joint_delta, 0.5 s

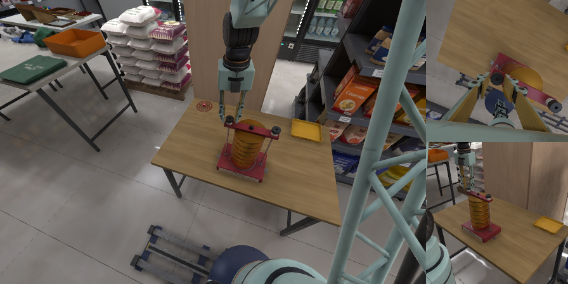R joints -32 25 116 0 39 13, 579 342 356, 0 0 -100, 32 -95 0, 45. Torso joints 166. Base. Camera 50 235 854, 58 21 -79, 34 -94 0

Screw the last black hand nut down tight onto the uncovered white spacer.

R501501498502502020499 B500500500
